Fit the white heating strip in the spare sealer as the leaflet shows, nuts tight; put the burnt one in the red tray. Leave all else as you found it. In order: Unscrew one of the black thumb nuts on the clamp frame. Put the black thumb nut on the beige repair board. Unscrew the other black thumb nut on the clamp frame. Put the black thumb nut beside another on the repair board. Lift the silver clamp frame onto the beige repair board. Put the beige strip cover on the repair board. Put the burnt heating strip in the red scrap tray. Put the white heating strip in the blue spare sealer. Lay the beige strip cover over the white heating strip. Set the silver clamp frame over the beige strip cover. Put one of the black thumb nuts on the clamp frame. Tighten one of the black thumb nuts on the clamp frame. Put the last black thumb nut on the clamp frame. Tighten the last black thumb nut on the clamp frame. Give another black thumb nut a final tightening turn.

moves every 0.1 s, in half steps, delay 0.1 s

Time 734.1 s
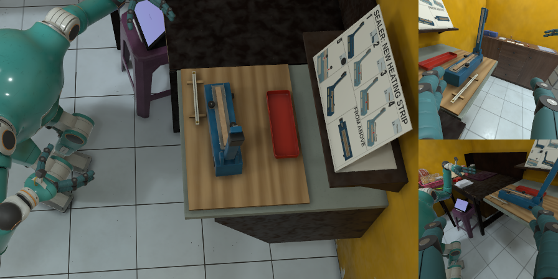C563 R411877424554529579582503443126t500425646i512574647m488574647e347927378 L463892562538518409409488460126t500575645i512426647m488426647e419950635

hold
R500496500 L500496500
R498488500e496488501 L498490500e500490500
R498480500e492476502 L498480500e498480499
R498470500e490468502 L498470500e498472499
R498462500e490460502 L500462500e498464500
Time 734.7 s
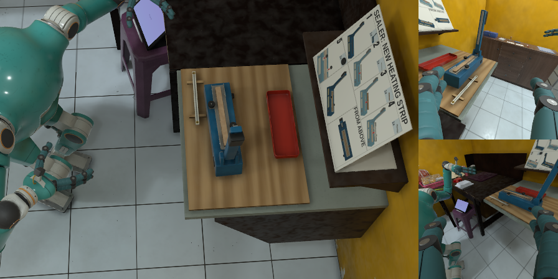C563 R410873424554529579582503443126t500425646i512574647m488574647e346924378 L462889562538518409409488460126t500575645i512426647m488426647e419948635

R500454500e492452502 L500454500e500456502
R500448500500500498500e492444500 L500446500500500498500e503448503
R500450500e494448499 L500450500e503452503
R500460500e496458501 L500460500e500462500
R500464500e497460503 L500462500e498462499
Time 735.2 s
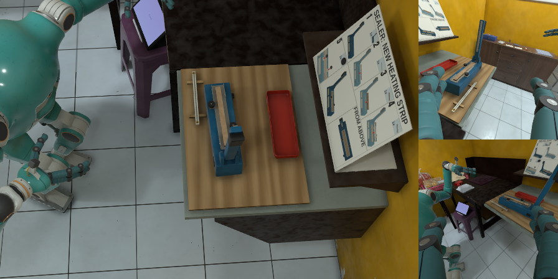C563 R410860424554528579582502443126t500425646i512574647m488574647e344911379 L462876562538517409409488460126t500575645i512426647m488426647e419935635

R500460500e495458503 L500460500e498460500
R500458500e496454501 L500458500e498458500
R500456500e496454501 L500458502e498458500
R500458500e497456503 L500458502e498460500
R498458500e497456503 L500458500e498458500
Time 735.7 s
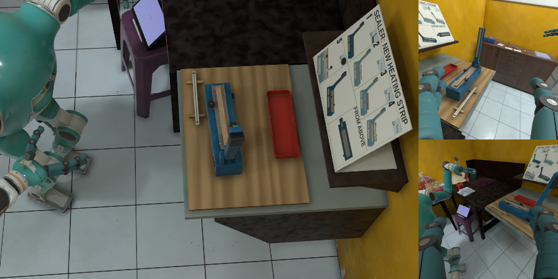C563 R410848424554528580582503443126t500425646i512574647m488574647e343899379 L462864563538517409409488460126t500575645i512426647m488426647e419924635

R498456500e497456503 L498456500e498456500
R500454500e497452503 L498454500e498456500
R500458500e497456503 L500458500e496460499
R498456500e497454503 L500454500500500498500e496456499
R498456500e495454503 L498454500e494456499
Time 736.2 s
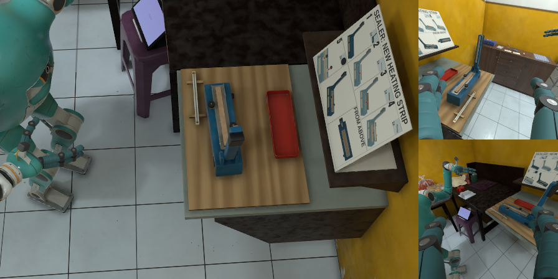C563 R410836424554528580583503444126t500425646i512574647m488574647e342886380 L462852563538517409409489460126t500575645i512426647m488426647e418912635

R500454500e495452503 L498454500e494454499
R500454500498500499500e495452505 L498454500e494454499
R498456500e493454506 L500456500e492454500
R498460500e491456506 L500460500e490456500
R500462500e492458508 L500462500e487458499
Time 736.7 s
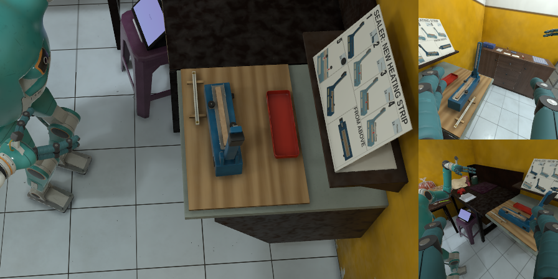C563 R409824424554528579583501444126t500425646i512574647m488574647e341873381 L462839563538517409409489460126t500575645i512426647m488426647e417899635

R502464500e492458510 L500464500e484458500
R504470499500502502500e488462511 L502470500e479462499
R504482499e488470511 L504480499500500502500e479470499
R506492499500500502500e494484508 L504492499e486480501
R507504496 L504504499501500504500
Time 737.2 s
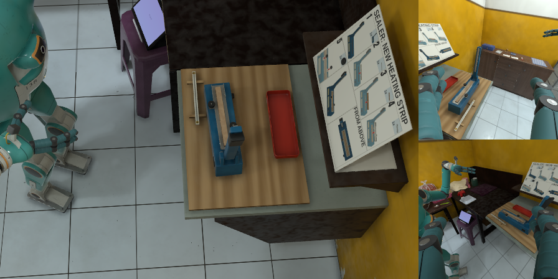C563 R410816424554528579582502443126t500425646i512574647m488574647e338862384 L462831562538517409409489460126t500575645i512426647m488426647e412889635

R503504497500500502500 L504504499
R498496500
hold
hold
hold
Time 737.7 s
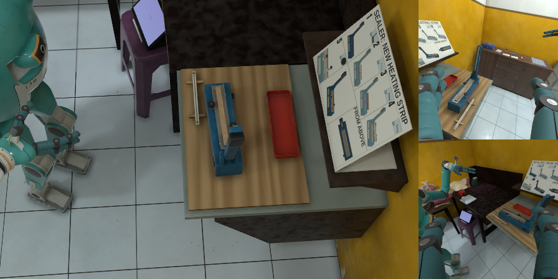C563 R411817424554529579582504443126t500425646i512574647m488574647e338862384 L463833562537518409409487460126t500575645i512426647m488426647e411888635

hold
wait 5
B505498500
B513494500
B522489500
B531485500
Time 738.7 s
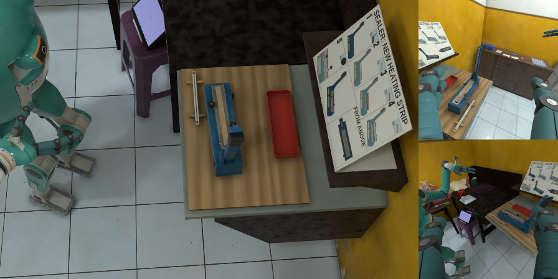C563 R413816422554529579582503443126t500425646i512574647m488574647e340862382 L465832560538518409409488460126t500575645i512426647m488426647e413888633

B539482500
B545479500
B550476500
B555473500
B559472500
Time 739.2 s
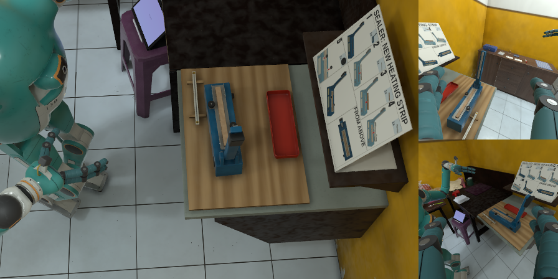C563 R432817403554529579582503443126t500425646i512574647m488574647e357862365 L484832541538518409409488460126t500575645i512426647m488426647e430888616

B561471500
B561471500
B559472500
B557473500
B553475500
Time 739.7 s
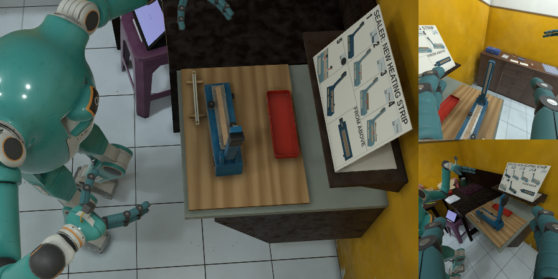C563 R458817376554529579582503443126t500425646i512574647m488574647e383862339 L510832514538518409409487460126t500575645i512426647m488426647e456888590

B548477500
B542480500
B535483500
B528487500
B519491500
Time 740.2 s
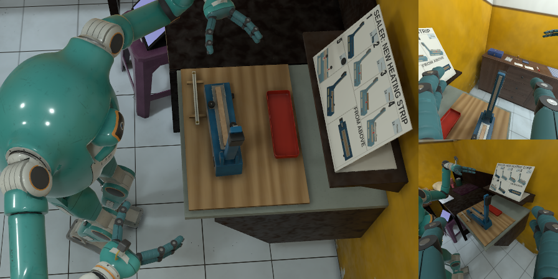C563 R476817357554529579582503443126t500425646i512574647m488574647e403862319 L528832495537518409409487460126t500575645i512426647m488426647e476888570

B510495500
hold
hold
hold
hold
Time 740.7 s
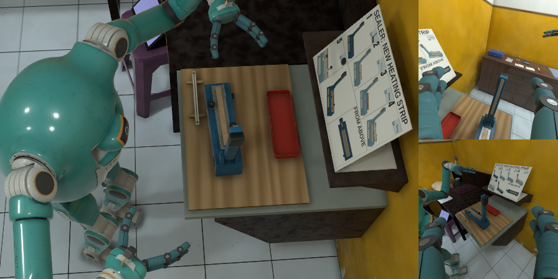C563 R479816355554529579582503443126t500425646i512574647m488574647e407862315 L531832493538518409409488460126t500575645i512426647m488426647e480888566

hold
hold
hold
hold
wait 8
L500514498510502498500t500496500i500504500m500504500
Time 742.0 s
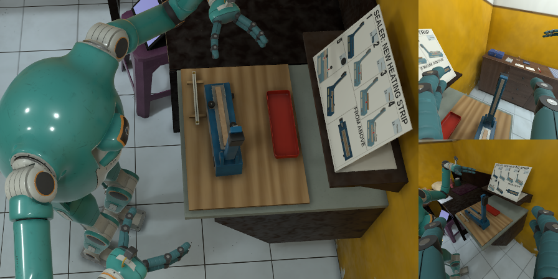C563 R479817355554529579582503443126t500425646i512574647m488574647e407862315 L531832493538518409409488460126t500575645i512426647m488426647e480888566

L501528496519502496500t500488500i500512500m500512500
L501542494529504491500t500488500i500512500m500512500
L501554494537508490500t500490500i500511500m500511500
L502560491541510491500t500493500i500511500m500511500
L502562491543512490500t500494500i500511500m500511500
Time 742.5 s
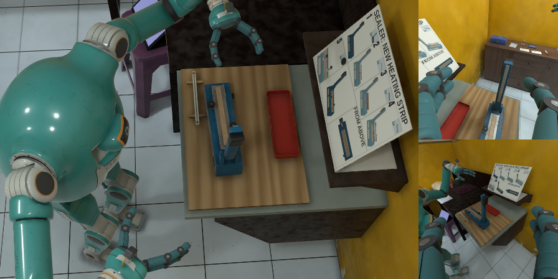C563 R479817355554529579582503443126t500425646i512574647m488574647e407862315 L531841492536534413407501462107t500563646i512439647m488439647e479885568

L502562491543514490500t500494500i500511500m500511500
L502560491541514493500t500494499i500511499m500511499
L502560489539516493500t500493500i500511495m500511495
L502560489539518493500t500492499i500512490m500512490
L502562489540518495500t500492500i500513485m500513485
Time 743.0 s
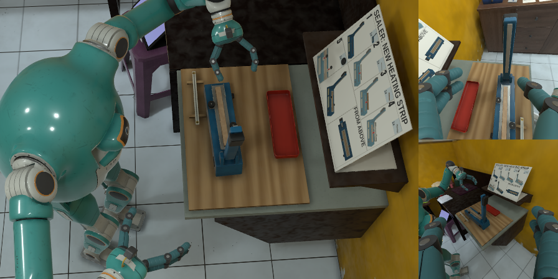C563 R479817355554529579582503443126t500425646i512574647m488574647e407862315 L531859489529563428404521479081t500553646i512455646m488455646e481876571

L502562491540520497500t500491496i500511488m500511488
L502560489538522497500t500491493i500511493m500511493
L502560489538522497500t500491490i500510498m500510498
L502562489537524500500t500488487i500506499m500506499e534480478
L502562489535524502500t500489490i500505499m500505499e538492469
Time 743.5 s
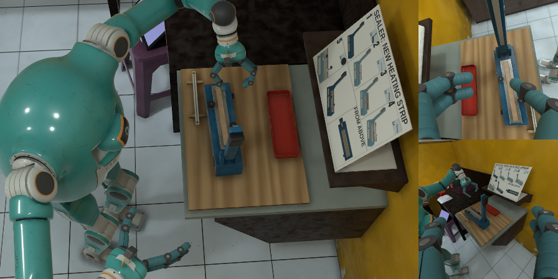C563 R479817355554529579582503443126t500425646i512574647m488574647e407862315 L532877487520585451404527508049t500539639i512473631m488473631e486866569

L504564489536524504500t500491494i500502500m500502500
L504562489536526504500t500494498
L501568487534526506500t500495500e538494460
L501570487534526506500t500495500e536494459
L502570491535528508500e537492457
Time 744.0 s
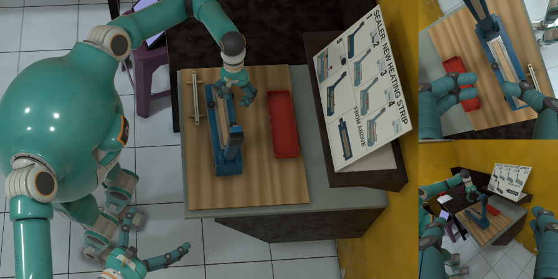C563 R479817355554529579582503443126t500425646i512574647m488574647e407862315 L532895484508597479409516538032t500526629i512478631m488478631e497865559

L502570491531526511500t500498500e534490459
L501582494518516508500e517500478
L501588496
L498578500
L498550500
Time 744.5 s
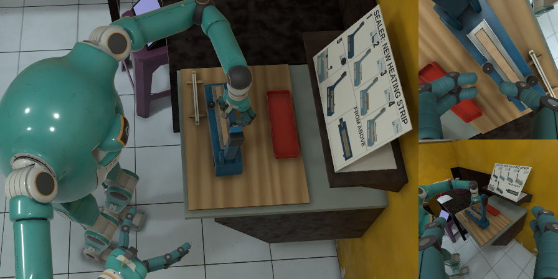C563 R479817354554529579582503443126t500425646i512574647m488574647e407862315 L532917483499600500417499556028t500523629i512478631m488478631e503866551

L500524498
L500508500
L500500500
hold
hold
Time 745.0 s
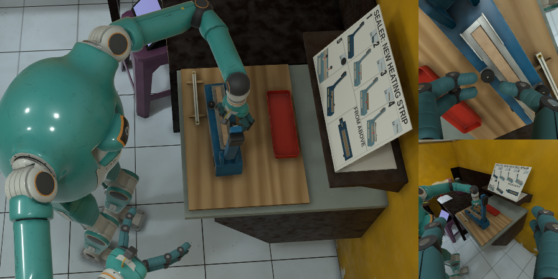C563 R479817355554529579582503443126t500425646i512574647m488574647e407862315 L532924483500600500417500556028t500523629i512478631m488478631e502869551

hold
L500504500500514500500i500501499m500501499
L500508502500530500500t500497499i500504499m500504499
L500512502500546500500t500499499i500502499m500502499
L500514502500556500500t500496498i500504499m500504499
L500514502500546500500t500501501i500499501m500499501
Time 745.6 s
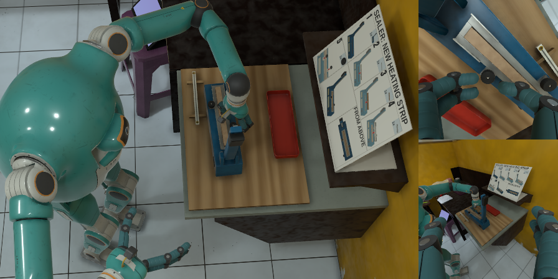C563 R479817355554529579582503443126t500425646i512574647m488574647e407862315 L532925483500600500430500572024t500521629i512480630m488480630e502869552

L500514500500530500500t500501501i500499501m500499501
L500518500500514500500
L500520500
hold
hold
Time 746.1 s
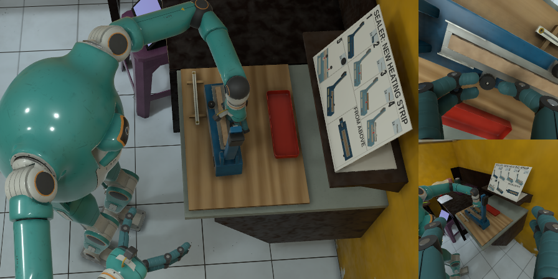C563 R479817355554529579582503443126t500425646i512574647m488574647e407862315 L532930483500600500450500587025t500522629i512480631m488480631e502870552

L500500500
hold
Lt500495500i500504500m500504500
L500502500500504500500i500505500m500505500
L500504502500506500500t500495500i500505500m500505500
Lt500497500i500505500m500505500
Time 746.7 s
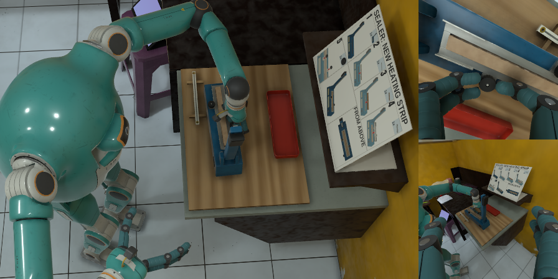C563 R479817355554529579582503443126t500425646i512574647m488574647e407862315 L532931483500600500452500588018t500518629i512483631m488483631e502870552

Lt500502500i500502500m500501500
L500502500t500496497i500506497m500506497
Lt500488493i500511494m500511494
Lt500483489i500515491m500515491
hold
Lt500482489i500516491m500516491
hold
L500502502500492500500
L500502502500482500500
